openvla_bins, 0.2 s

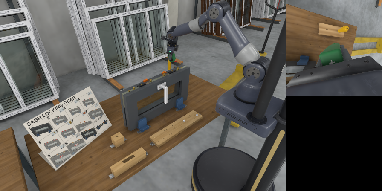R 217 -305 1464, 7 52 85, 39 -80 46, 42. Base. Camera 1629, -6 -82 -57

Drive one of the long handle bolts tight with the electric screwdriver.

147 131 97 139 121 103 74 128 128 128
